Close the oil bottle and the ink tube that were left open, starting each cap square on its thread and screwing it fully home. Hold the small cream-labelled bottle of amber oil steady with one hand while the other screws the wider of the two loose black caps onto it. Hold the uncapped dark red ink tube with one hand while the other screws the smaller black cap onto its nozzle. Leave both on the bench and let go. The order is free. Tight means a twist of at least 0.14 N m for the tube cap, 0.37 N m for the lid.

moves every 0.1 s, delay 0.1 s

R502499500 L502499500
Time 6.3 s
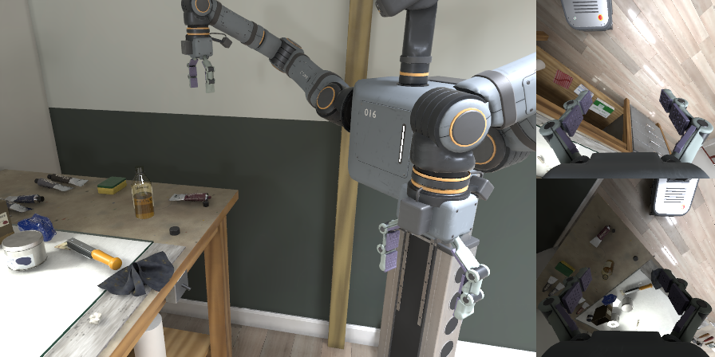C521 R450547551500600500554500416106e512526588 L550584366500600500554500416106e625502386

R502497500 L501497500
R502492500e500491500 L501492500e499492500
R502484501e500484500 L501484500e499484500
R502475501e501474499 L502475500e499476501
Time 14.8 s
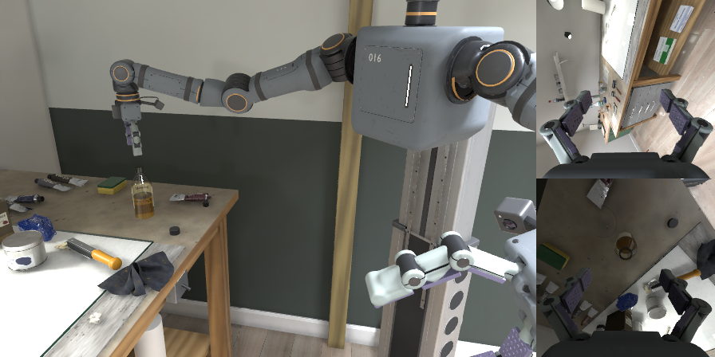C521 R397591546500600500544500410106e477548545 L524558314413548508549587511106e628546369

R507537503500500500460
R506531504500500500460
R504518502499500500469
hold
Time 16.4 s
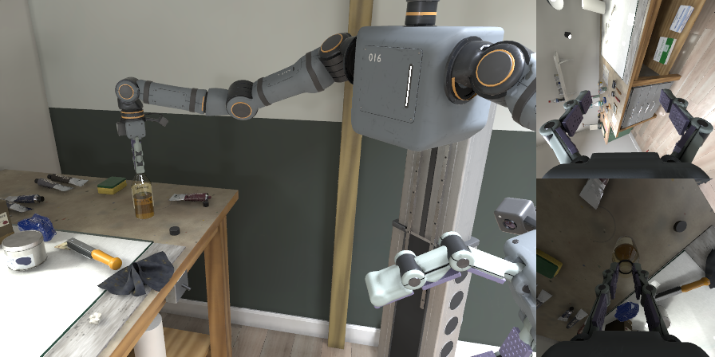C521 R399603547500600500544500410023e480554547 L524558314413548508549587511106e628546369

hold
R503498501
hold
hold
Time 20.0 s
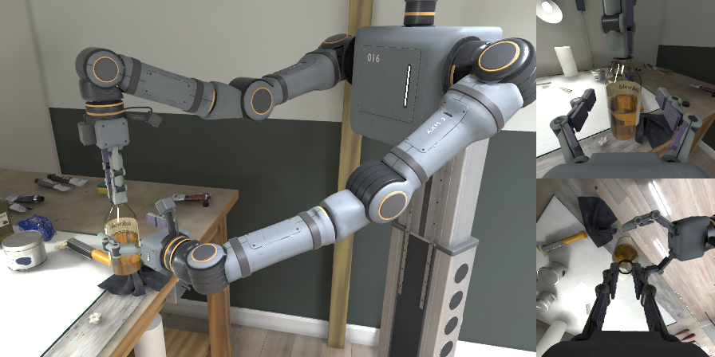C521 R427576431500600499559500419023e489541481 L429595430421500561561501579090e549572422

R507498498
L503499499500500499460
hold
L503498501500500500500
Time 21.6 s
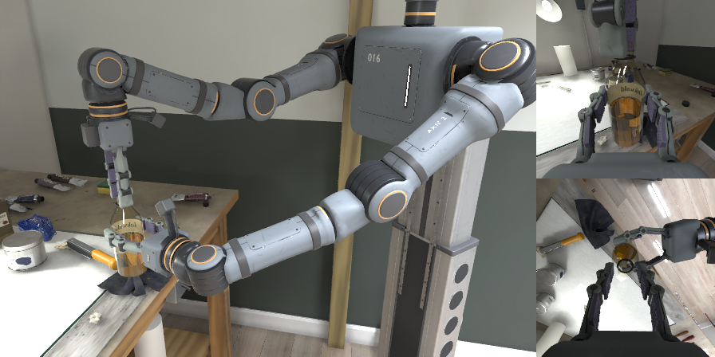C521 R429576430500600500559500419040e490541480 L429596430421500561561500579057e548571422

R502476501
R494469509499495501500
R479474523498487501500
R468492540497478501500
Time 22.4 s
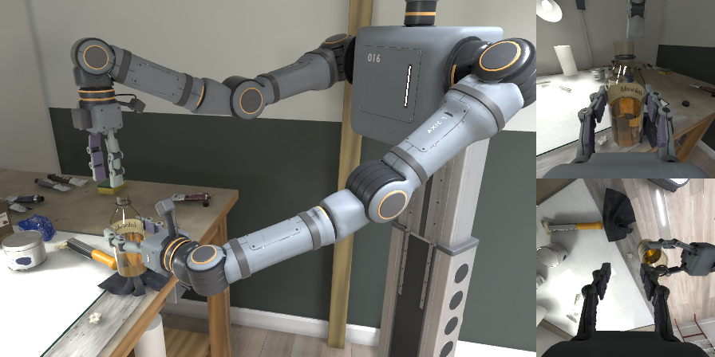C521 R416575447499600496582498442050e484541488 L429596430421500561561500579057e548571422

R502555568500473502500
R508554569501474502500
R512552571502474501500
R516549572502473501500
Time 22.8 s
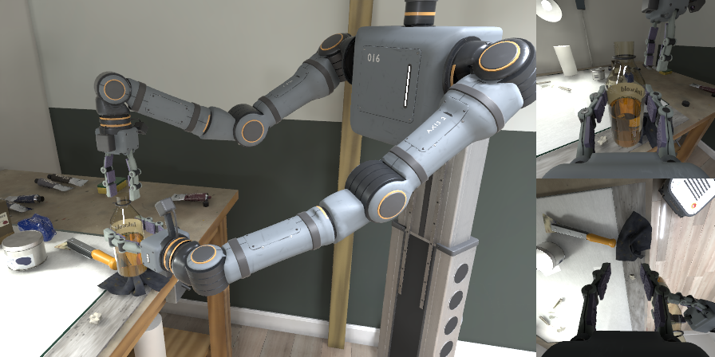C521 R416593469499600495595500469050e485561504 L429596430421500561561500579057e548571422

R519547573502473501500
R522545574502472500500
R523544574503472500500
R524542572503472500500
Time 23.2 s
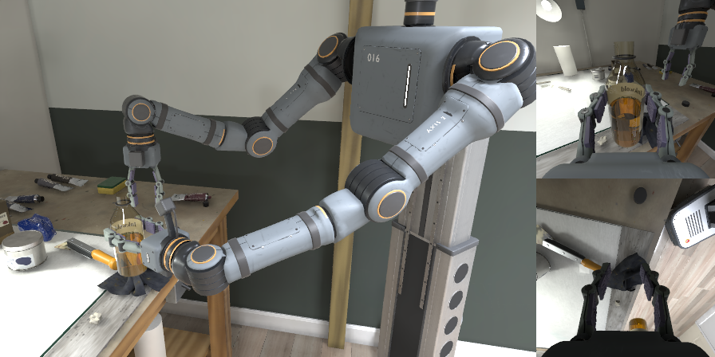C521 R421609493499600496600501500050e492575526 L429596430421500561561500579057e548571422

R524540568503473500500
R521539557503477499500
R516540540502483499500
R511534523
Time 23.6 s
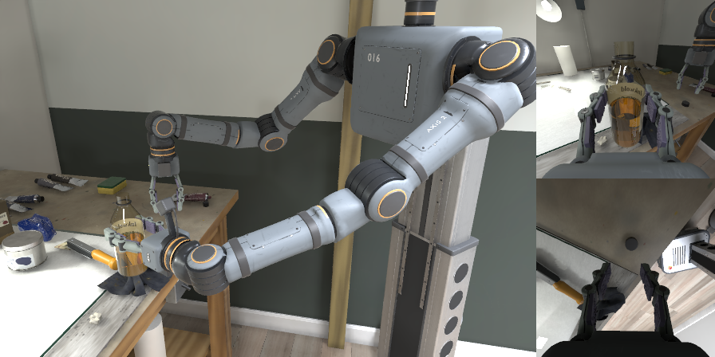C521 R428622514500600499596501529050e500578549 L429596431421500561561500579057e548571422

R506522510501495500500
R503509504
hold
L503497500
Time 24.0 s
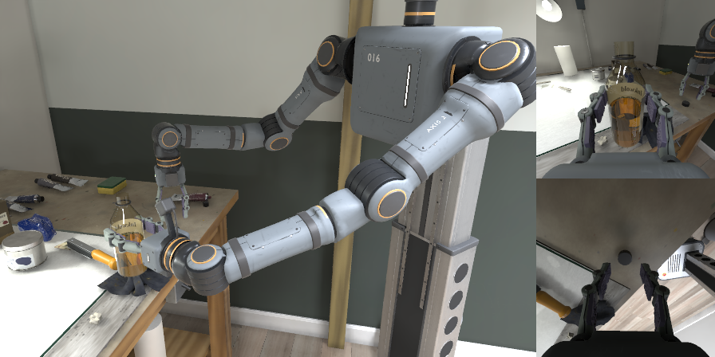C521 R430630518500600500594500535050e503579553 L429596430421500561561500579057e548571422

hold
hold
hold
hold
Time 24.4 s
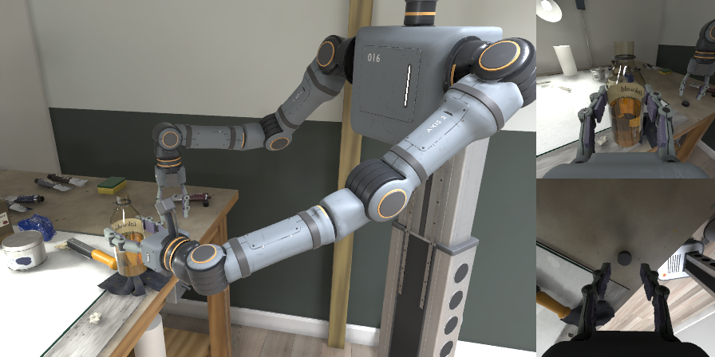C521 R430630518500600500594500535050e503579553 L429596430421500561561500579057e548571422

hold
R502498499
hold
hold
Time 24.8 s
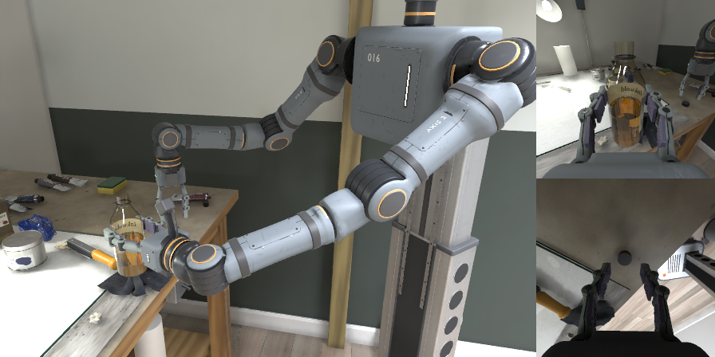C521 R430630518500600500594500535050e503579553 L429596430421500561561500579057e548571422

R501515499500500500496
R500530500
R500534500
R500526500
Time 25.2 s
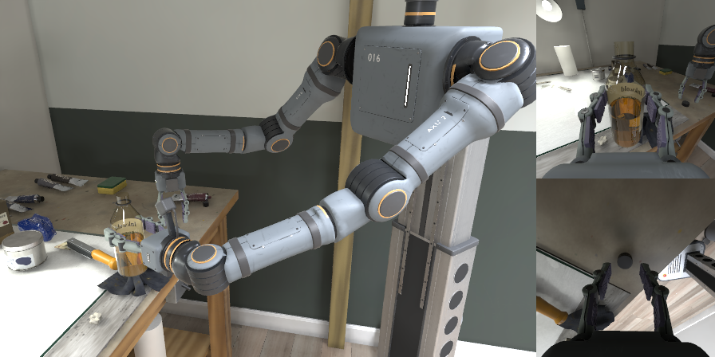C521 R429636518501600500594499535046e504580552 L429596430421500561561500579057e548571422

R501514500
R502506500
hold
hold
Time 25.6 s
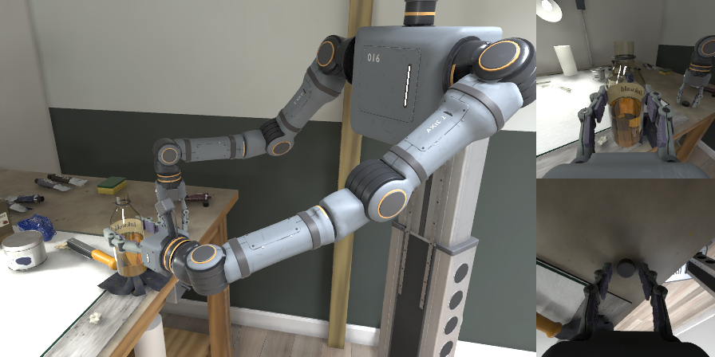C521 R429641518500600500594500535046e505581549 L429596430421500561561500579057e548571422

R502499500500500500460
R501498500500500500460
R501498500500500500460
hold
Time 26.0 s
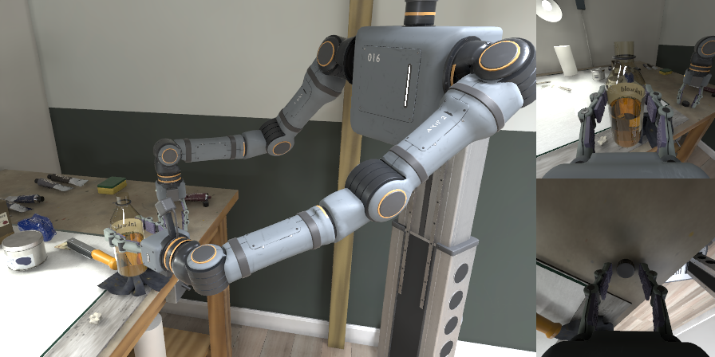C521 R429641518500600500594500535043e505581549 L429596430421500561561500579057e548571422

R502498500500500501461
hold
hold
hold
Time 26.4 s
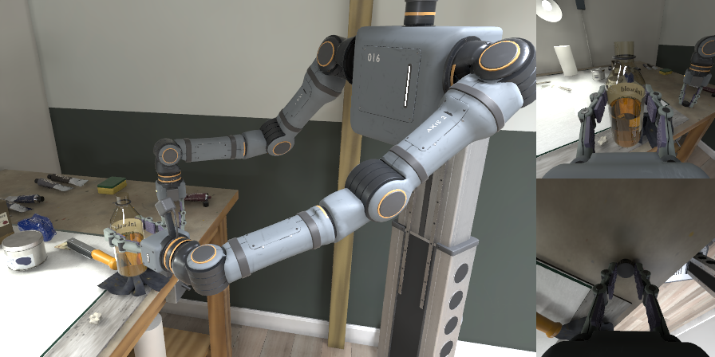C521 R429641518500600500594500535028e505581549 L429596430421500561561500579057e548571422

hold
hold
R501484499
R499469498500498500500
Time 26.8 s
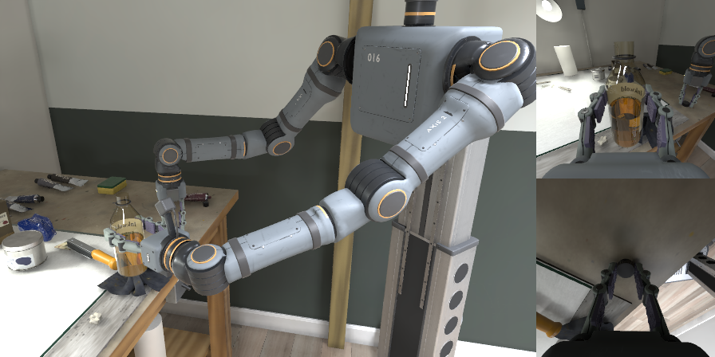C521 R429641518500600500594500535028e505582550 L429596430421500561561500579057e548571422

R494454492501491499500
R488446484501483499500
R483442471501475499500
R479440459500470499500
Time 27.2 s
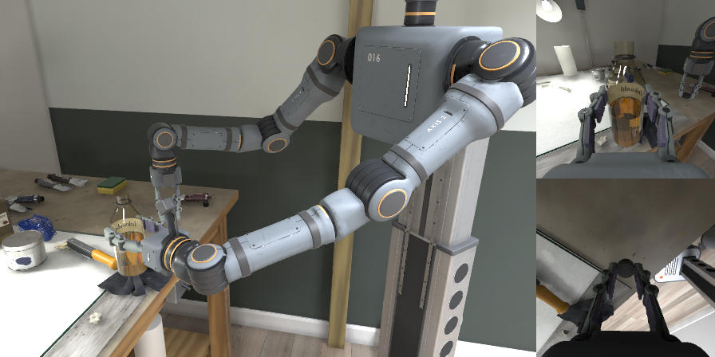C521 R426627515500600501589500545028e501579549 L429596430421500561561500579057e548571422

R480444446500469500500
R482448438499469501500
R485452433499471502500
R487454431499471502500
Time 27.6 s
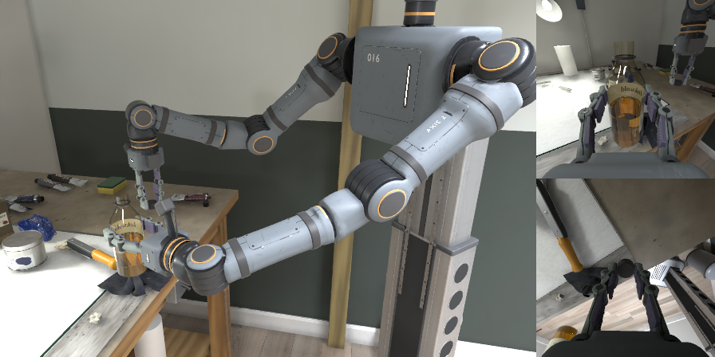C521 R419610498501600500569499572028e492575533 L429596430421500561561500579057e548571422

R489454430499472501500
R492453430499472501500
R494451431499471501500
R497449433499471502500
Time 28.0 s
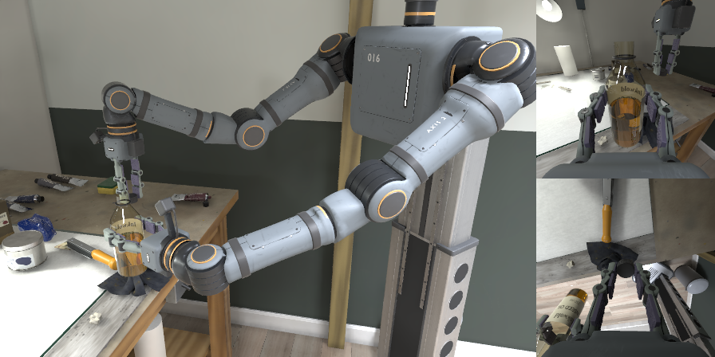C521 R415596476500600499543501590028e486566512 L429596430421500561561500579057e548571422

R501447434499471502500
R506446435500470502500
R514448437500468501500
R522452439501467501500
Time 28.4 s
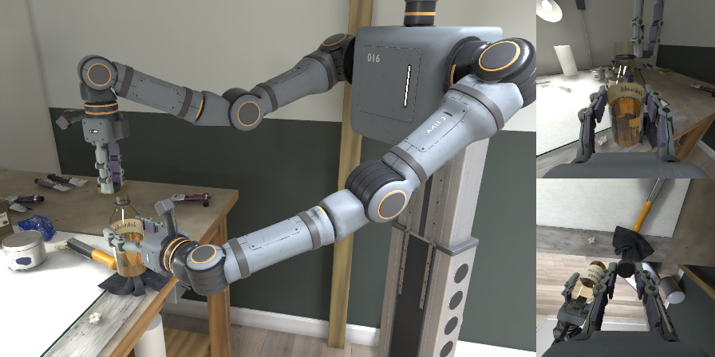C521 R414579454500600499511501599028e483549495 L429596430421500561561500579057e548571422

R530462445501468501500
R534472452501469500500
R535483461500473499500
R531492469500477499500
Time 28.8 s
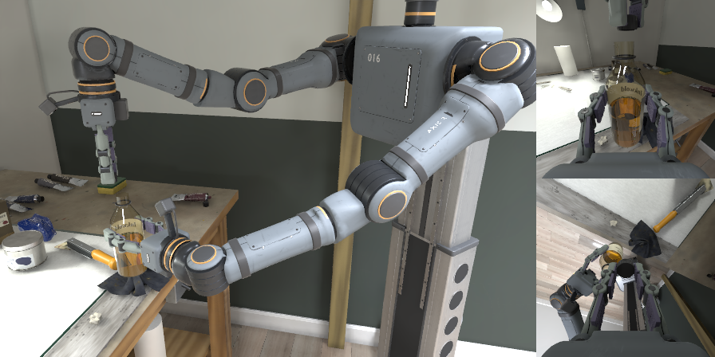C521 R423568436499600500475500597028e486536484 L429596430421500561561500579057e548571422

R522504481500485499500
R513514491
R506515498
hold
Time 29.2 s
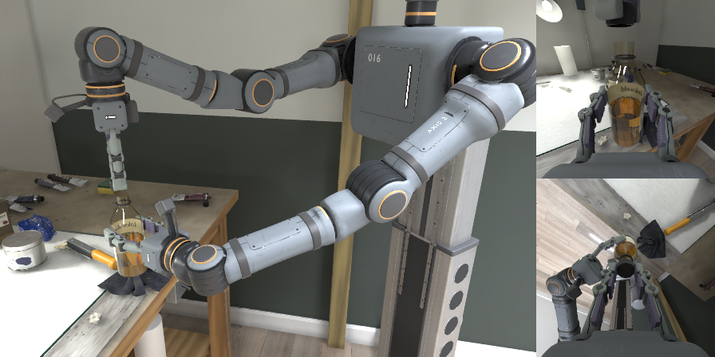C521 R429569430500600500459500591028e489536479 L429596430421500561561500579057e548571422

hold
hold
hold
hold
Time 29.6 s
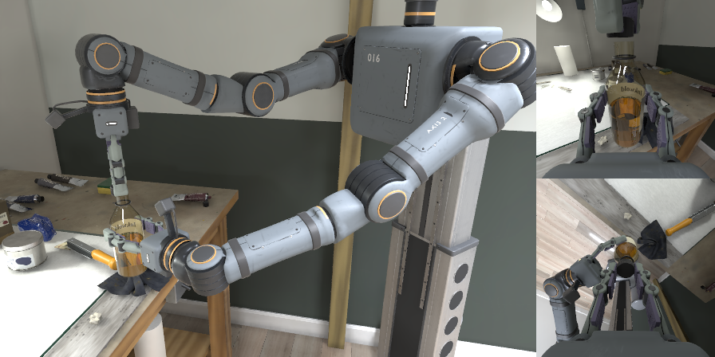C521 R429571430500600500459500591028e490538479 L429596430421500561561500579057e548571422

hold
R503499502
R503499503
hold
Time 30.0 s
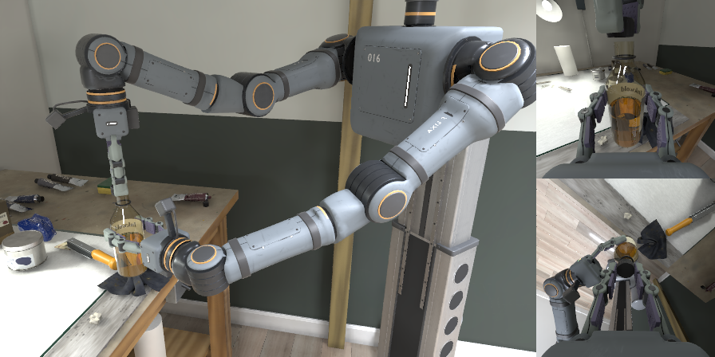C521 R429571430500600500459500591028e490538479 L429596430421500561561500579057e548571422

R503500503
hold
hold
hold
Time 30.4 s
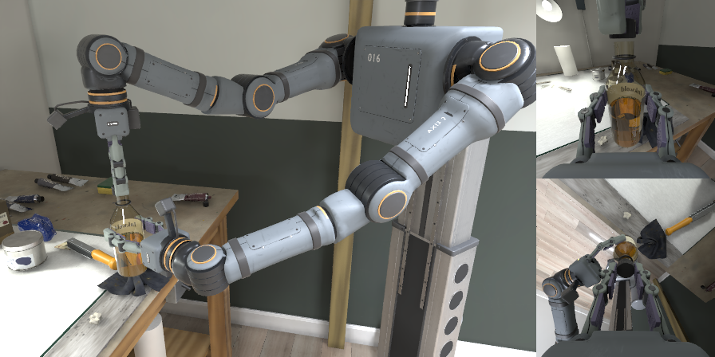C521 R429571430500600500459500591028e490539479 L429596430421500561561500579057e548571422

R503499501
R504500502
R505500502
hold
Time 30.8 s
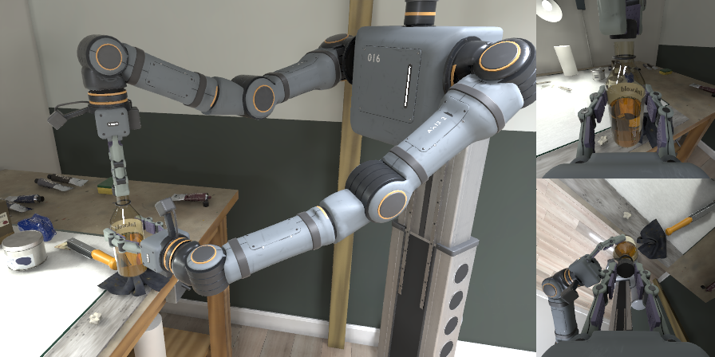C521 R429571430500600500459500591028e490539479 L429596430421500561561500579057e548571422

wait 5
R502499501
R502500501
hold
R502501501
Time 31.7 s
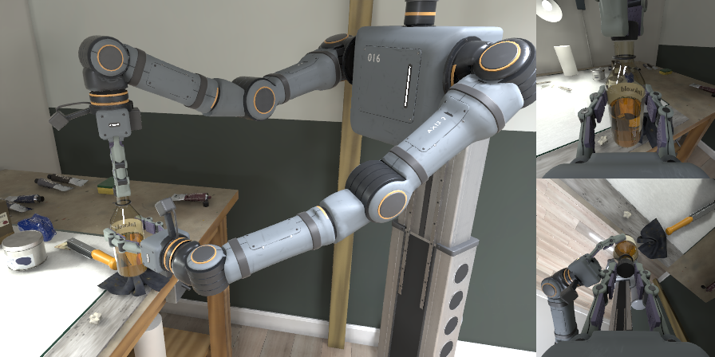C521 R430572430500600500459500591028e490540479 L429596430421500561561500579057e548571422

R503502501
R503504501
R503504501
R502505501
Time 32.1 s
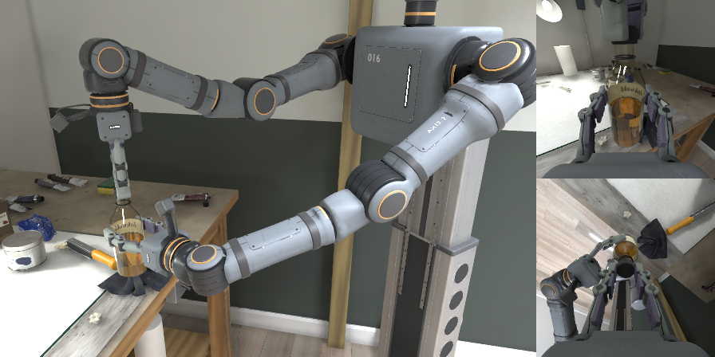C521 R430573430500600500459500591028e490541479 L429596430421500561561500579057e548571422

hold
hold
hold
hold
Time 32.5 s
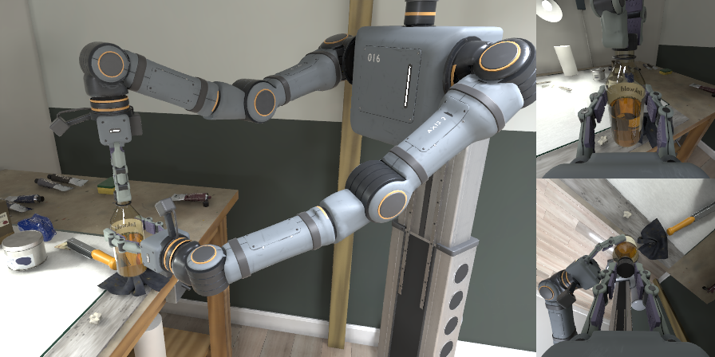C521 R430574430500600500459500591028e491541480 L429596430421500561561500579057e548571422

R503500501
R503501501500504500500
R503501501500522500500
R503501500500544500500
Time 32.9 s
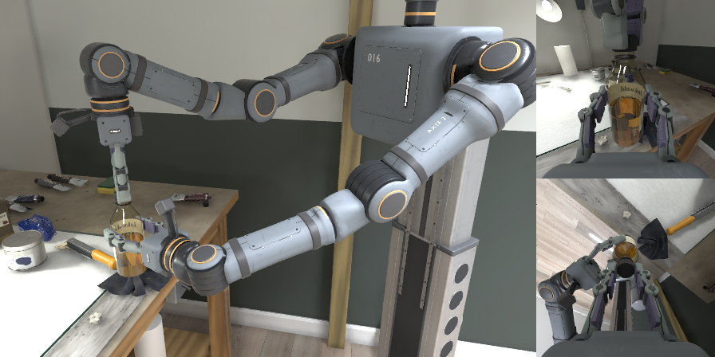C521 R430574430500600500461500592028e491542479 L429596430421500561561500579057e548571422

R502500500500562501500
R502500499500570501500
R502500499500573501500
R502500500499573501500
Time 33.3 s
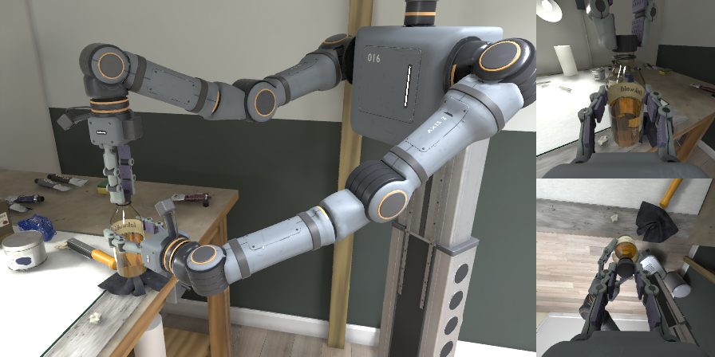C521 R430575430500600500525499597028e491541479 L429596430421500561561500579057e548571422

R501500500499573501500
R501500500499574500500
R500500500500574500500
R500500500500574500500
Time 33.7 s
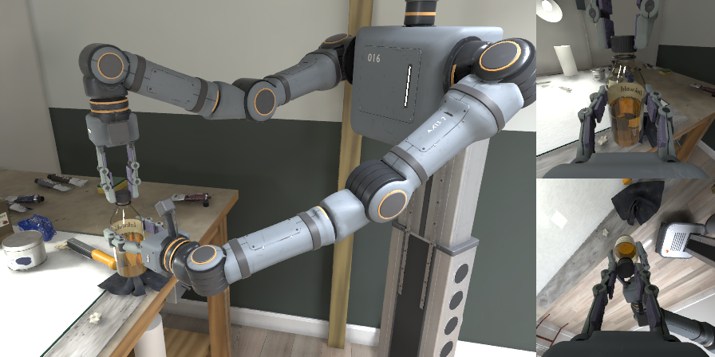C521 R430575430501600500588500548028e491541479 L429596430421500561561500579057e548571422

R500500501500573501500
R501500501500573501500
R501500502500574501500
R501500502500574501500
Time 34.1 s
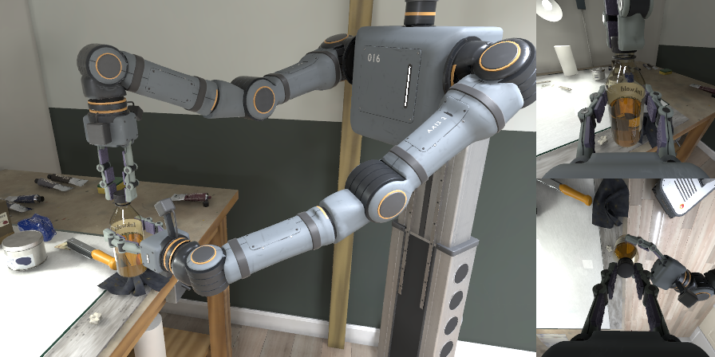C521 R429575430501600500595500469028e490540479 L429596430421500561561500579057e548571422

R501500502500574501500
R501500502500573500500
R501500503500573500500
R501499503500573500500
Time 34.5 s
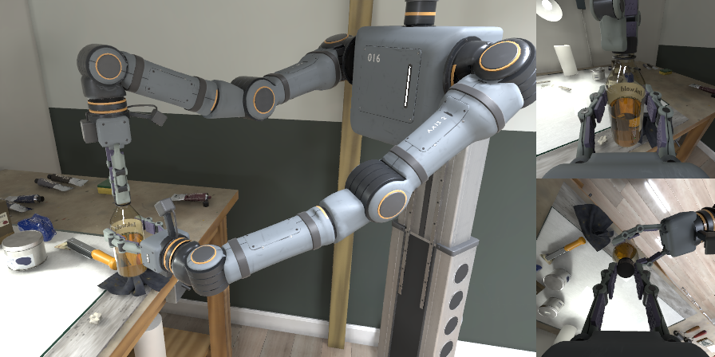C521 R429575430500600500542500409028e490540479 L429596430421500561561499579057e548571422

R502499503500574501500
R502499503500574501500
R503499503500574500500
R503500503500574500500
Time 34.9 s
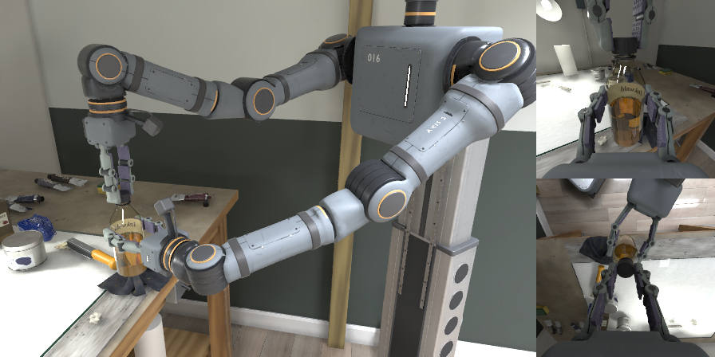C521 R429575430500600500462500407028e490541480 L429596430421501561561500579057e548571422

R503499502500574500500
R504499502500573500500
R504499501500574500500
R504499501500571500500
